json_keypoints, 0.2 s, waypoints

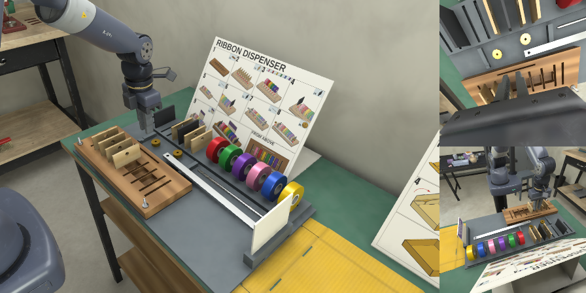R 505 128 116, 0 -1 -100, 0 -100 1, 16. Base. Camera 121 -549 637, 55 56 -61, 72 -70 1
{"arm": {"points": [504.8, 128.4, 235.5, 504.7, 145.5, 115.4, 504.7, 109.8, 115.6]}, "base": [0.0, 0.0, 0.000]}

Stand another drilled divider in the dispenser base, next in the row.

{"arm": {"points": [561.5, 132.4, 236.3, 561.4, 149.5, 116.2, 561.4, 113.8, 116.4]}, "base": [-0.2, 0.0, 0.000]}
